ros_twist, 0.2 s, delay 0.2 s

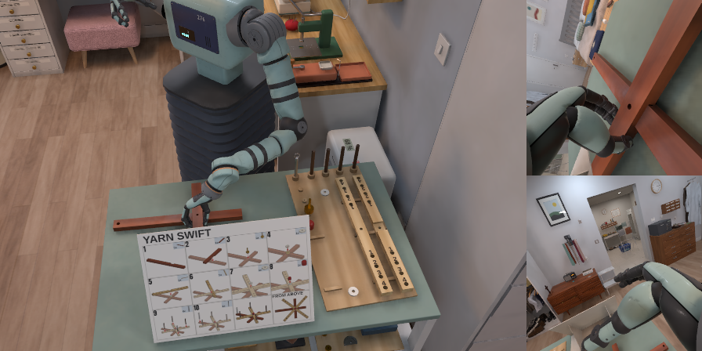R 342 72 596, -2 91 -41, 100 4 4, 81, tips 13 -10 103, 18 89 104, 3 90 105. L 465 299 24, 27 23 -93, -66 75 0, 26, tips 13 -20 104, 19 -59 105, 5 -58 105. Base. Camera 1091 1012 1185, -56 -41 -72, -59 81 -1

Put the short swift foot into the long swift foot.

right_twist: {linear: {x: 0.000, y: 0.000, z: 0.000}, angular: {x: 0.00, y: 0.00, z: 0.00}}
right_gripper: {position: 0.081}
right_thumb: {thumb_x: 0.000, thumb_y: 0.000, thumb_z: 0.000}
right_index: {index_x: 0.000, index_y: 0.000, index_z: 0.000}
right_middle: {middle_x: 0.000, middle_y: 0.000, middle_z: 0.000}
left_twist: {linear: {x: 0.004, y: 0.003, z: -0.016}, angular: {x: -0.01, y: 0.02, z: 0.00}}
left_gripper: {position: 0.011}
left_thumb: {thumb_x: 0.000, thumb_y: 0.000, thumb_z: 0.000}
left_index: {index_x: 0.000, index_y: 0.000, index_z: 0.000}
left_middle: {middle_x: 0.000, middle_y: 0.000, middle_z: 0.000}
cmd_vel: {linear: {x: 0.000, y: 0.000}, angular: {z: 0.00}}
